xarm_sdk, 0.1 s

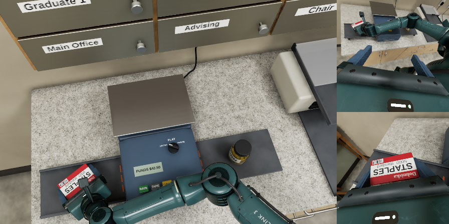R 689 -142 91, 81 -22 -54, -25 -97 1, 100. L 320 55 392, 25 -76 -60, -93 -37 8, 110. Camera 347 -107 999, 24 -37 -90, -83 -56 1
right.set_servo_cartesian([688.8, -141.8, 91.3, 178.6, -57.2, -13.5])
right.set_gripper_position(771)
left.set_servo_cartesian([320.1, 55.5, 392.1, 172.7, -52.7, -62.5])
left.set_gripper_position(850)

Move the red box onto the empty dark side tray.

right.set_servo_cartesian([688.3, -142.1, 80.2, 177.8, -57.1, -12.8])
right.set_gripper_position(695)
left.set_servo_cartesian([320.1, 55.6, 392.1, 172.7, -52.7, -62.6])
